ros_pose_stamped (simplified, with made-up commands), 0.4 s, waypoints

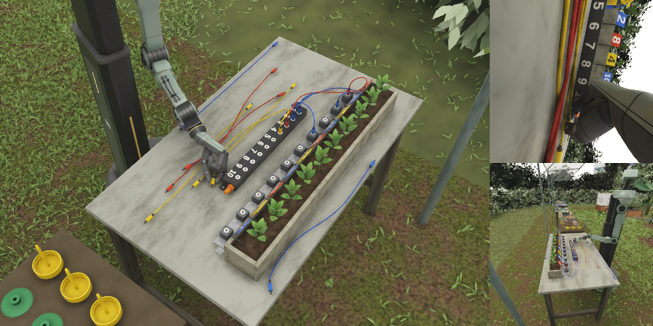R -7 -552 813, -58 -65 -49, 73 -68 3, 0, tips 20 45 147, 21 73 150, 8 52 83, -13 49 73. Base. Camera -546 -1541 2270, 36 52 -77, 83 -56 0
pose: {position: {x: -0.0075, y: -0.5519, z: 0.8132}, orientation: {x: 0.796, y: 0.338, z: -0.455, w: 0.214}}
gripper: {position: 0.0000}
thumb: {thumb_x: 0.0196, thumb_y: 0.0452, thumb_z: 0.1470}
index: {index_x: 0.0211, index_y: 0.0729, index_z: 0.1497}
middle: {middle_x: 0.0084, middle_y: 0.0520, middle_z: 0.0827}
ring: {ring_x: -0.0133, ring_y: 0.0486, ring_z: 0.0735}
base: {forward: 0.0000, left: 0.0000, turn_left: 0.000}

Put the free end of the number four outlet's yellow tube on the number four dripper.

pose: {position: {x: -0.0082, y: -0.5509, z: 0.8182}, orientation: {x: 0.797, y: 0.340, z: -0.454, w: 0.209}}
thumb: {thumb_x: 0.0202, thumb_y: 0.0492, thumb_z: 0.1453}
index: {index_x: 0.0219, index_y: 0.0641, index_z: 0.1472}
middle: {middle_x: 0.0084, middle_y: 0.0522, middle_z: 0.0775}
ring: {ring_x: -0.0133, ring_y: 0.0498, ring_z: 0.0687}
base: {forward: 0.0001, left: 0.0000, turn_left: 0.000}
